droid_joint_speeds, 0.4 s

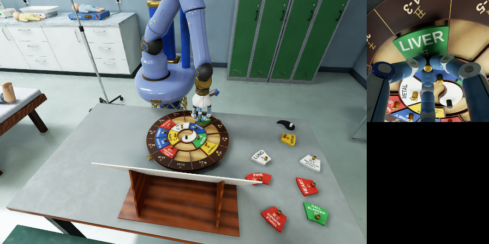R joints -63 34 -12 127 16 23 24, 278 276 58, -1 -3 -100, 97 25 -2, 7, tips 0 -11 146, 10 6 146, -10 6 146. Torso joints 577. Base. Camera 1004 338 659, -74 -15 -65, -17 98 -3

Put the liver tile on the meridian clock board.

[0.03, 0.02, 0.03, -0.01, 0.02, -0.01, -0.02, 1.00, 0.000, 0.000, 0.000, 0.000, 0.000, 0.000, 0.000, 0.000, 0.000, 0.000, 0.000, 0.000, 0.000]
